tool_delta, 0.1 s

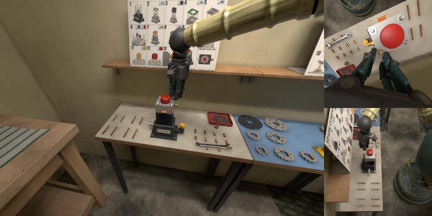R 69 289 531, -1 100 0, -66 -1 75, 19. Camera 508, 0 57 82, 100 0 0

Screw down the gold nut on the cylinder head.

R502509500500500449500
